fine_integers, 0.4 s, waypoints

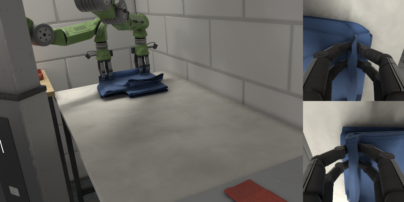R 656 -58 64, 9 11 -99, -64 -75 -14, 2, tips 19 -9 145, 18 9 145, -18 9 146, -18 -10 146. L 507 70 63, 0 0 -100, 65 76 0, 0, tips 17 7 146, 18 -9 146, -18 -11 145, -18 8 144. Base. Camera -718 -906 452, 81 48 -33, 48 -87 -9
65611,-5809,6436,-28239,10373,-716,249,1891,-919,14456,1842,930,14543,-1842,905,14579,-1842,-1000,14567,50741,7036,6275,-10908,-29442,38,0,1716,666,14644,1842,-904,14618,-1842,-1076,14535,-1842,761,14367,0,0,0

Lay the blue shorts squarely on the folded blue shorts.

65696,-5687,6392,-28228,10370,-718,7429,1885,-4545,14582,1842,4592,14607,-1842,4541,14603,-1842,-4667,14601,50828,7149,6254,-10872,-29462,-5,7357,1880,4474,14634,1842,-4558,14603,-1842,-4569,14600,-1842,4630,14612,4,-1,3
